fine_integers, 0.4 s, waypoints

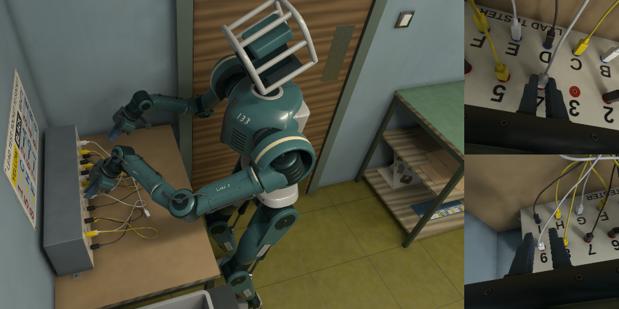R 509 -322 154, 66 0 -76, 0 100 -1, 22. L 614 -64 139, 65 -1 -76, 1 100 -1, 12. Base. Camera 482 844 1176, -28 -66 -70, -94 32 8
50941,-32229,15354,-82,24268,-56,2191,61410,-6406,13925,2,24287,-186,1193,0,0,0

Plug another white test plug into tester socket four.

50924,-32228,15359,-80,24266,-54,2191,61269,-6540,14031,-26,24350,-262,2346,-21,5,0
